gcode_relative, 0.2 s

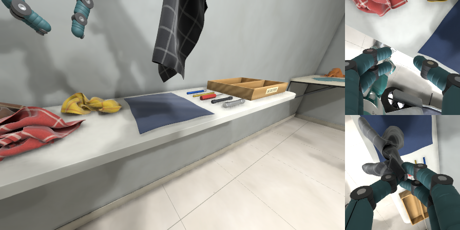R 520 -143 393, 31 -1 -95, 95 0 31, 0, tips 0 -6 146, 12 6 149, -12 2 146. L 468 97 225, 0 -1 -100, 64 -77 1, 30, tips 0 24 146, 12 -23 146, -12 -23 146. Base. Head -15 25. Camera 191 -24 169, 87 -23 -42, -26 -97 0

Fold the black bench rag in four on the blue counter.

T1 G91 G1 X0.0 Y0.0 Z0.0 A0.0 B0.0 C0.0 S0.2
T2 G91 G1 X0.0 Y0.0 Z0.0 A0.0 B0.0 C0.0 S30.0
